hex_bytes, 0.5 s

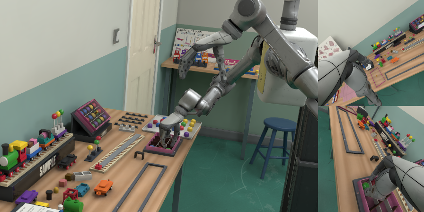R 107 759 1964, 0 100 0, -86 0 -51, 14, tips 15 29 134, 16 70 135, 7 48 69, -11 46 62. L 159 296 1354, 0 100 0, 99 0 -14, 104, tips 9 10 133, 25 -112 135, 6 -113 135, -11 -113 131. Base. Camera 802, 2 28 96, 100 -8 0

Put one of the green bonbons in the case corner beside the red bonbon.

70C7356E98057FE74BCE07F67EA7FC8008287FD8017F68558007EA85F800800800800800800000800800800800800800800800800800800800800800800
